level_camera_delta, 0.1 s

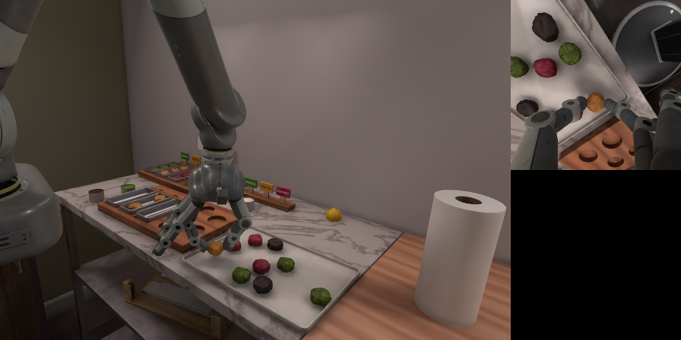R -75 346 627, -3 100 0, -99 -3 -16, 28, tips 0 -27 175, 30 113 167, 0 24 177, -30 112 167. Base. Camera 392, 1 28 96, 100 -3 0

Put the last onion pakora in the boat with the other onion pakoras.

R490471511500510500485t500507498i500495504m500489497r500492505 B500500500
